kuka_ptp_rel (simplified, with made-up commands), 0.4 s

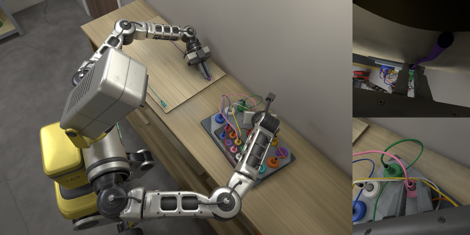R joints 91 25 -86 66 105 -58 -26, 621 -45 61, 30 56 -77, 88 -47 0, 19. L joints 93 52 -111 64 -15 67 -96, 550 234 24, 12 -87 -48, 99 14 0, 11. Torso joints 243. Base. Camera 157 -435 928, 17 48 -86, 94 -35 -1

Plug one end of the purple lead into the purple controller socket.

R: PTP_REL {A1 1.05, A2 1.97, A3 0.61, A4 2.22, A5 0.15, A6 -1.24, A7 0.79}
R: GRIP(18.7)
L: PTP_REL {A1 2.86, A2 1.41, A3 -0.08, A4 3.92, A5 -1.78, A6 -1.20, A7 2.51}
L: GRIP(0.0)
